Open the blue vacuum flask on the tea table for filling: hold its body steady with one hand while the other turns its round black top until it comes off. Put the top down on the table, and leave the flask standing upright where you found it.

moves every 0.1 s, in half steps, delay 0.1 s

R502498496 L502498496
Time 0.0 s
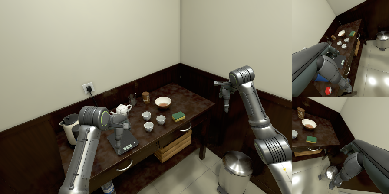C532 R595642436500600500521500598114t518487647i525624648m505625649r485625645l467623622e615652360 L460635377500600500479500402114t518513647i525376648m505376649r485375645l467377622e438631285

L502496496
R502492496e498492500 L502490496e499494504
R502484496e498486500 L502484498e499486504
R502474496e498476500 L502474498e499476504
R502468496e498470500 L502468496e499470504
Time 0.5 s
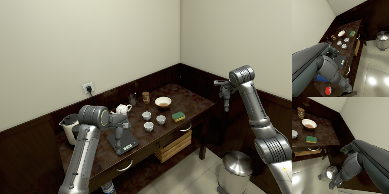C532 R595642436500600500521500598114t518487647i525624648m505625649r485625645l467623622e615650360 L460634377500600500479500402114t518513647i525376648m505376649r485375645l467377622e438630285

R502460496e498462500 L501458496e499462504
R501452496e498452500 L501452496e499454504
R501444496e497442496 L501444496e501446504
R501436496e493432489 L502436498e505440505
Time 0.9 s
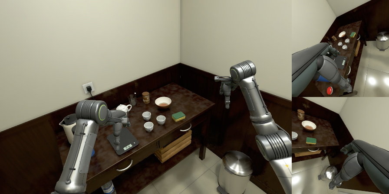C532 R595634436500600500521500598114t518487647i525624648m505625649r485625645l467623622e615642359 L460627377500600500479500402114t518513647i525376648m505376649r485375645l467377622e438622285

R502430496e490420483 L502430498e511436505
R502434496e493430489 L502434498e507438505
R502440496e497438496 L502438496e503442504
R502442498e496442498 L502442498e501444504
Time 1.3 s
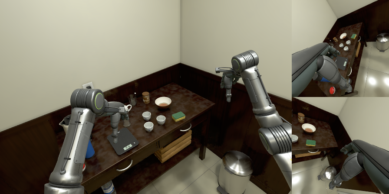C532 R595624436500600500521500598114t518487647i525624648m505625649r485625645l467623622e614632358 L460618377500600500479500402114t518513647i525376648m505376649r485375645l467377622e440613286

R502444498e496442498 L502442498e499444504
R502442496e496442498 L501442496e499444504
R503442494e498444500 L501442496e499444504
R503444494e500448502 L502444496e498446504
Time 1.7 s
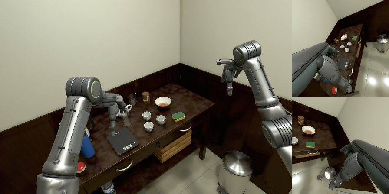C532 R595615437500600500521500598114t518487647i525624648m505625649r485625645l467623622e614622357 L460608377500600500479500402114t518513647i525376648m505376649r485375645l467377622e440604286

R502444496e498446500 L502444498e499446504
R502444496e496442498 L502442496e501444504
R502444496e496442498 L502442496e499446504
R501446494e498448502 L502444496e498446504
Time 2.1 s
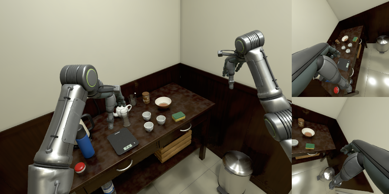C532 R595605437500600500521500598114t518487647i525624648m505625649r485625645l467623622e614611357 L460598377500600500479500402114t518513647i525376648m505376649r485375645l467377622e440592286

R502444496e498444500 L502444496e499446504
R502446496e498446500 L502444498e499446504
R502446496e498446500 L502444498e499446504
R503442494e496442498 L502442496e501444504
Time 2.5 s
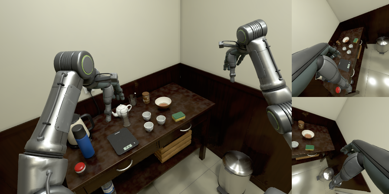C532 R595597437500600500521500598114t518487647i525624648m505625649r485625645l467623622e614604358 L460590377500600500479500402114t518513647i525376648m505376649r485375645l467377622e440586285

R502444496e496444498 L502442496e499446504
R502446496e498446500 L501444496e498446504
R502444496e496444498 L501444496e499446504
R502446496e498446500 L502444496e499446504
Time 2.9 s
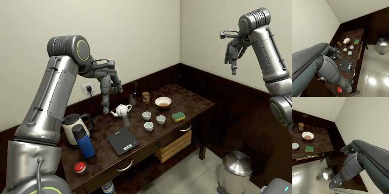C532 R595587437500600500521500598114t518487647i525624648m505625649r485625645l467623622e614595358 L460580377500600500479500402114t518513647i525376648m505376649r485375645l467377622e440576285

R503442494e497440496 L502442496e501444504
R503444494e498446500 L502444496e499446504
R503444494e496444498 L502442496e499446504
R501444496e496442498 L502442496e501446504
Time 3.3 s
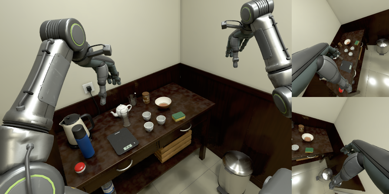C532 R595578437500600500521500598114t518487647i525624648m505625649r485625645l467623622e614586358 L460571377500600500479500402114t518513647i525376648m505376649r485375645l467377622e440567285

R501444496e496442498 L502442496e501444504
R503444494e496444499 L502444496e499444504
R503444494e498446500 L502444496e499446504
R503444494e498444498 L502444496e499446504
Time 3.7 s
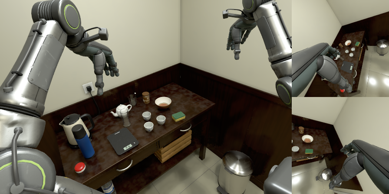C532 R595569437500600500521500598114t518487647i525624648m505625649r485625645l467623622e614576357 L460562377500600500479500402114t518513647i525376648m505376649r485375645l467377622e440558285

R502446496e498446500 L502444496e499446504
R502444496e496442498 L502442496e499444504
R502444496e498442498 L502442496e499444504
R503444494e498444500 L502442496e499444504
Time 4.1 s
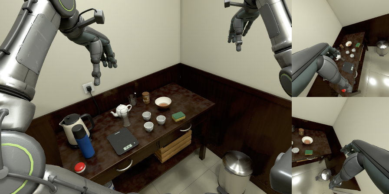C532 R595560437500600500521500598114t518487647i525624648m505625649r485625645l467623622e614568358 L460553377500600500479500402114t518513647i525376648m505376649r485375645l467377622e440549285

R503444494e498446500 L502444496e499446504
R503446494e498448502 L502444496e499446506
R503450494e499452504 L502448496e495448505
R503456494e503462510 L502454496e492452503
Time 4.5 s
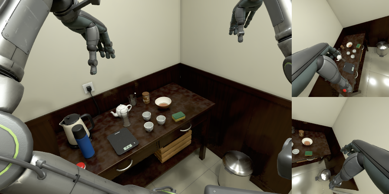C532 R595550437500600500521500598114t518487647i525624648m505625649r485625645l467623622e614558358 L460544377500600500479500402114t518513647i525376648m505376649r485375645l467377622e439539285

R502462496e502470512 L502462496e490460503
R502470496e501474508 L502470496e494468503
R502478496e498480502 L502478496e498478504
L502484496
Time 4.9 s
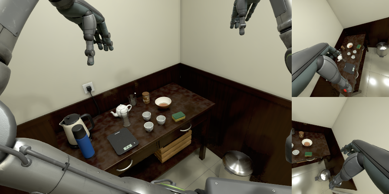C532 R595544437500600500521500598114t518487647i525624648m505625649r485625645l467623622e615553360 L460537377500600500479500402114t518513647i525376648m505376649r485375645l467377622e438532285

hold
L502494496
hold
hold
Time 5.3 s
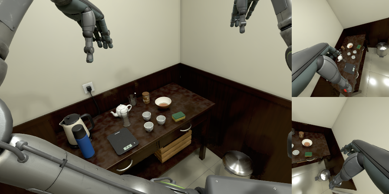C532 R595543437500600500521500598114t518487647i525624648m505625649r485625645l467623622e615552360 L460536377500600500479500402114t518513647i525376648m505376649r485375645l467377622e438531285

hold
L498498498
L494498501502500500500
L485500504502502500500
L474502511504502501500
L464504516504504501500
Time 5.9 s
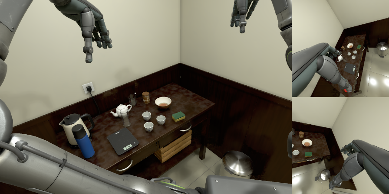C532 R595543437500600500521500598114t518487647i525624648m505625649r485625645l467623622e615552360 L458536378500600500479500402114t518513647i525376648m505376649r485375645l467377622e437531286

L455506523506504499500
L446510525506504499500
L440514531508504499500
L431518536508504501500
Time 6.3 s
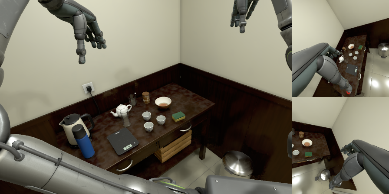C532 R595543437500600500521500598114t518487647i525624648m505625649r485625645l467623622e615552360 L451537382501600503477503403114t518513647i525376648m505376649r485375645l467377622e432535289

L422524541508504501500
L416532544508504501500
L409540549508506501500
L405548552508504501500
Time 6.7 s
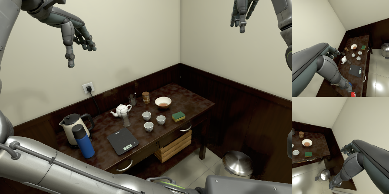C532 R595542437500600500521500598114t518487647i525624648m505625649r485625645l467623622e615552360 L436542390501600508474508404114t518513647i525376648m505376649r485375645l467377622e422544297

L400556556508504501500
L400566556506504501500
L398576558506504501500
L398586558
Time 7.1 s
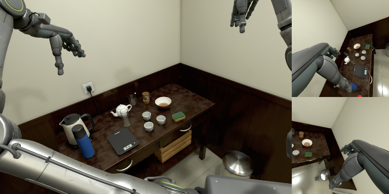C532 R595542437500600500521500598114t518487647i525624648m505625649r485625645l467623622e615552360 L419552400502599512471512405114t518513647i525376648m505376649r485375645l467377622e414555306

L400596560504502502500
L404606558
L408616557
L414624556500502502500
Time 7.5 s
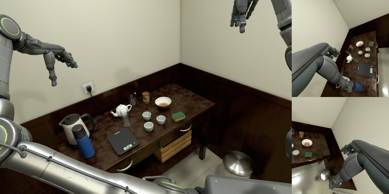C532 R595542437500600500521500598114t518487647i525624648m505625649r485625645l467623622e615552360 L402568411502599514470514406114t518513647i525376648m505376649r485375645l467377622e407570316

L423630553498502502500
L429636548496502503500
L438640545496502503500
L447640540496502503500
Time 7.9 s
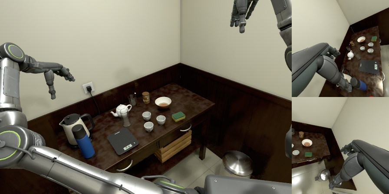C532 R595542437500600500521500598114t518487647i525624648m505625649r485625645l467623622e615552360 L390587420502599513469513406114t518513647i525376648m505376649r485375645l467377622e404581323

L455638535494502503500
L462636531494504503500
L470630528492504503500
L479624524492504503500
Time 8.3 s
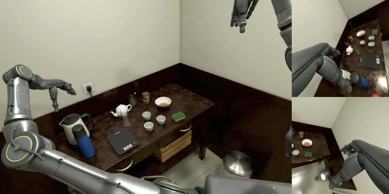C532 R595542437500600500521500598114t518487647i525624648m505625649r485625645l467623622e615552360 L380614428502600509467509406114t518513647i525376648m505376649r485375645l467377622e402597332

L486616518492504503500
L490606515494504503500
L493594511494504501500
L495582507494504501500
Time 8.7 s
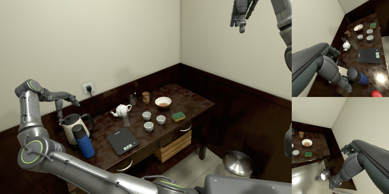C532 R595542437500600500521500598114t518487647i525624648m505625649r485625645l467623622e615552360 L377632431501600504465504406114t518513647i525376648m505376649r485375645l467377622e403606337

L499568506
L502554502496502501500
L502538500
L502524496
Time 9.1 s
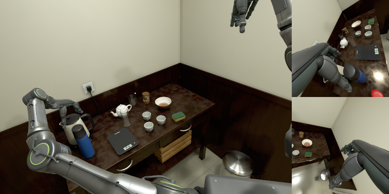C532 R595542437500600500521500598114t518487647i525624648m505625649r485625645l467623622e616552360 L376645433501600501463501407114t518513647i525376648m505376649r485375645l467377622e404613340

L502510496
hold
hold
hold
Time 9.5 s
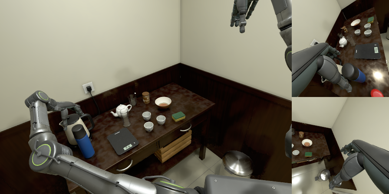C532 R595542437500600500521500598114t518487647i525624648m505625649r485625645l467623622e616552360 L376648433500600500463500407114t518513647i525376648m505376649r485375645l467377622e404615340

hold
hold
L505496493
L507494489
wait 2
L503496494500500500500
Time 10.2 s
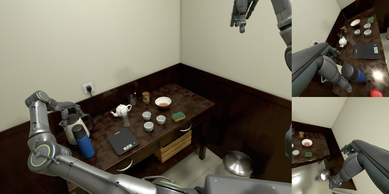C532 R595542437500600500521500598114t518487647i525624648m505625649r485625645l467623622e615552360 L376648433500600500463500407114t518513647i525376648m505376649r485375645l467377622e403614339

hold
hold
L503502494t500499500i500501500m500501500r500501500
L503510494t500496501i500504501m500504500r500504500l500503502
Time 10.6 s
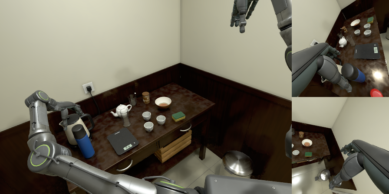C532 R595542437500600500521500598114t518487647i525624648m505625649r485625645l467623622e615552360 L376648433500600500463500407114t518513647i525376648m505376649r485375645l467377622e404614339

L503520494t500493501i500507501m500508500r500507500l500505503
L502532496t500491501i500509500m500510500r500510500l500508504
L502544496t500490500i500510500m500510500r500510500l500508504
L502554496t500490500i500510500m500510500r500511500l500508504
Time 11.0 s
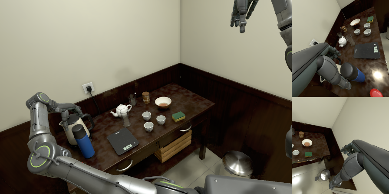C532 R595542437500600500521500598114t518487647i525624648m505625649r485625645l467623622e615552360 L376651433500600500463500407104t518505648i525384650m505383649r485382645l467383625e403615339

L503560494t500490500i500510500m500511500r500511500l500508503
L505560495t500489500i500510500m500511500r500511500l500509502
L505552495t500489500i500510500m500511500r500510500l500510501
L503544494t500490500i500511500m500511500r500510500l500510500
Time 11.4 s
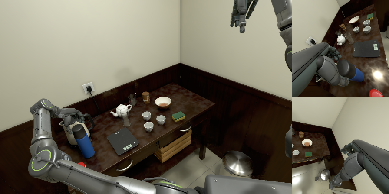C532 R595542437500600500521500598114t518487647i525624648m505625649r485625645l467623622e615552360 L376662433500600500463500407074t518491648i525399649m505399649r485398645l467396630e402621337

L502530496t500491500i500511500m500502500r500511500l500510500
L503524494t500495500i500502500m500501500r500503500l500502500
Lt501479498i499508499m500504499
Lt503465494i499516498m500510498
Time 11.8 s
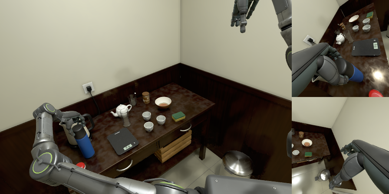C532 R596542436500600500521500598114t518487647i525624648m505625649r485625645l467623622e615552360 L377666433500600500463500407067t518487648i525403650m505401649r485408645l467405630e402623336

L499508496t503462492i499519497m500511498
Lt503461491i499523497m500515498r500501500l500501500
Lr500504500l500504500
Li499524496m501516497
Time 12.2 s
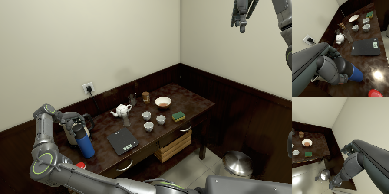C532 R595542436500600500521500598114t518487647i525624648m505625649r485625645l467623622e615552360 L376667433500600500463500407064t518484648i525402649m504401649r485407645l467404630e402623336

hold
Lr500505499
R501498492
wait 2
R502500496
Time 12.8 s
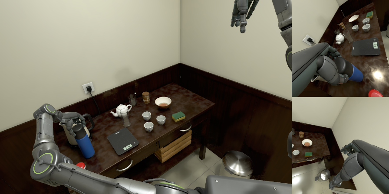C532 R595542436500600500521500598114t518487647i525624648m505625649r485625645l467623622e615552360 L376667433500600500463500407064t519484648i525403649m505402649r485410644l467407630e403623337

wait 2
R500508502500498500500t500503501i500497501m500497500r500497500l500498501 L501502496
R499516508500496502500t500505501i500495501m500495500r500495500l500497502 L501494496
R496534520498490504500m500495500r500495500 L501476496
R494550531497486506500t500504500i500497500m500499500r500496500l500498501 L501454496
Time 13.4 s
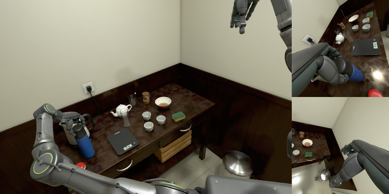C532 R595544437500600500519500598111t518491648i525620650m505621649r485621645l466621624e616553361 L376667433500600500463500407064t519484648i525403649m505402649r485410644l467407630e403623337

R495568542497480508500t500509502i500497501m500498500l500498501 L509424495500502502500
R494584550497476510500t500501500i500500499 L519404494502504502500t501461491m501515498
R493596552496474514500t500503500i500499500m500499500r500499500 L541404495502508500500
R489602553496472514500t500510501i500495501m500497500 L563416496502512500500
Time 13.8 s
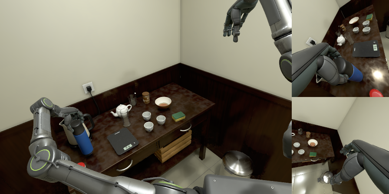C532 R593556445496600497508503600104t518497649i525617650m505619649r485618645l467617626e618560365 L377656433500600500462500408064t519485648i525403649m505402649r485411644l467407630e402619337

R486606551496472516500t500499500i500499500m500499500 L591440497502518498500
R482608550498472518500t500495499i500501499m500499500 L613458498502524498500
R482610546497474520500i500503499 L627472498502528498500
R483610542499476520500 L635478499502528498500
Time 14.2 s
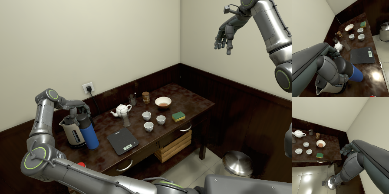C532 R590574455488599493491506599103t518496649i525616649m505617649r485618645l467617626e621572371 L392647434500600501452501412064t519485648i525403649m505402649r485411644l467407630e401613334

R483610538499476522500 L641484500502530498500
R484612534499478524500 L641490500502530498500
R482614530501478526500 L641494502502530496500t500461491r501502500
R480616528501480526500 L639498503502530496500
